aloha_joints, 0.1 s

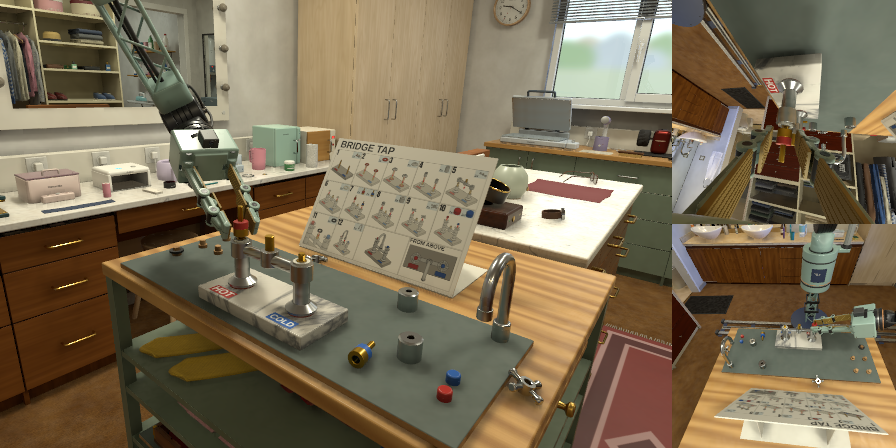R joints -14 61 84 -49 83 -30, 811 -71 1015, -27 -84 -47, 95 -30 -1, 42. Torso joints 233. Camera 323 -681 1257, 75 59 -30, 63 -78 4
[-0.240, 1.072, 1.462, -0.863, 1.452, -0.518, 0.24, 0.233]

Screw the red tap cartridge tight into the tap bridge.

[-0.201, 0.949, 1.588, -0.809, 1.203, -0.585, 0.24, 0.233]
